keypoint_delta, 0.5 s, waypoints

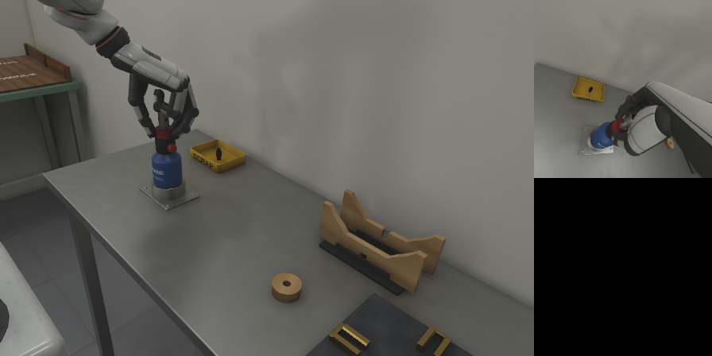R -205 358 823, 0 100 1, 95 0 32, 27, tips 23 42 177, 35 90 178, 9 90 178, -14 61 80, -31 59 72. Base. Camera 525, 3 50 87, 100 -5 0

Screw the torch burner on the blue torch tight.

R501499501516500524488500471t501539485i496481493m499480491r500500500l501500501 B500500500
